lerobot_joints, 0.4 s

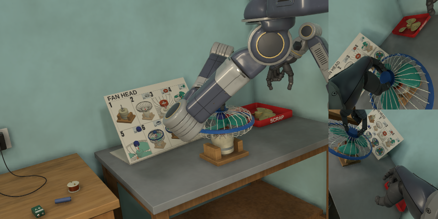R joints 16 23 -10 125 27 -113 -18, 414 -171 227, 0 0 -100, 86 50 0, 37, tips 15 11 124, 15 82 125, 6 44 74, -10 40 66, -21 39 60. L joints 49 52 -78 121 37 -87 35, 442 110 207, 1 -1 -100, -94 34 -1, 33, tips 16 -23 124, 25 -70 126, 6 -71 125, -10 -43 56, -22 -42 51. Torso joints 594. Base. Camera -560 848 541, 86 -43 -25, -47 -87 -12
{"right_j1.pos": 16.4, "right_j2.pos": 23.3, "right_j3.pos": -10.3, "right_j4.pos": 124.6, "right_j5.pos": 27.0, "right_j6.pos": -113.0, "right_j7.pos": -17.7, "right_grip.pos": 38, "right_thumb_x.pos": 14.9, "right_thumb_y.pos": 11.1, "right_thumb_z.pos": 123.9, "right_index_x.pos": 14.9, "right_index_y.pos": 82.0, "right_index_z.pos": 125.5, "right_middle_x.pos": 5.8, "right_middle_y.pos": 43.5, "right_middle_z.pos": 73.8, "right_ring_x.pos": -9.9, "right_ring_y.pos": 40.3, "right_ring_z.pos": 65.8, "right_little_x.pos": -21.2, "right_little_y.pos": 38.8, "right_little_z.pos": 60.0, "left_j1.pos": 49.0, "left_j2.pos": 52.1, "left_j3.pos": -77.7, "left_j4.pos": 120.5, "left_j5.pos": 36.7, "left_j6.pos": -86.7, "left_j7.pos": 35.3, "left_grip.pos": 34, "left_thumb_x.pos": 16.3, "left_thumb_y.pos": -22.6, "left_thumb_z.pos": 124.3, "left_index_x.pos": 25.2, "left_index_y.pos": -70.3, "left_index_z.pos": 125.5, "left_middle_x.pos": 6.4, "left_middle_y.pos": -71.1, "left_middle_z.pos": 125.4, "left_ring_x.pos": -9.9, "left_ring_y.pos": -43.0, "left_ring_z.pos": 55.6, "left_little_x.pos": -21.6, "left_little_y.pos": -41.7, "left_little_z.pos": 51.2, "t1.pos": 594.3, "forward.pos": 0.0, "left.pos": 0.0, "turn_left.pos": 0.0}

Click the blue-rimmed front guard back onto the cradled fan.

{"right_j1.pos": 16.4, "right_j2.pos": 23.2, "right_j3.pos": -10.2, "right_j4.pos": 124.8, "right_j5.pos": 27.1, "right_j6.pos": -113.2, "right_j7.pos": -17.7, "right_grip.pos": 38, "right_thumb_x.pos": 14.9, "right_thumb_y.pos": 10.7, "right_thumb_z.pos": 123.9, "right_index_x.pos": 14.9, "right_index_y.pos": 82.7, "right_index_z.pos": 125.4, "right_middle_x.pos": 5.8, "right_middle_y.pos": 43.5, "right_middle_z.pos": 73.9, "right_ring_x.pos": -10.0, "right_ring_y.pos": 40.2, "right_ring_z.pos": 65.1, "right_little_x.pos": -20.9, "right_little_y.pos": 38.6, "right_little_z.pos": 60.0, "left_j1.pos": 48.4, "left_j2.pos": 52.7, "left_j3.pos": -76.9, "left_j4.pos": 120.9, "left_j5.pos": 37.4, "left_j6.pos": -87.7, "left_j7.pos": 35.7, "left_grip.pos": 19, "left_thumb_x.pos": 20.2, "left_thumb_y.pos": -60.5, "left_thumb_z.pos": 109.4, "left_index_x.pos": 21.4, "left_index_y.pos": -48.3, "left_index_z.pos": 118.5, "left_middle_x.pos": 5.8, "left_middle_y.pos": -51.9, "left_middle_z.pos": 118.3, "left_ring_x.pos": -10.1, "left_ring_y.pos": -42.8, "left_ring_z.pos": 55.5, "left_little_x.pos": -21.3, "left_little_y.pos": -41.6, "left_little_z.pos": 51.3, "t1.pos": 594.2, "forward.pos": 0.0, "left.pos": 0.0, "turn_left.pos": 0.0}
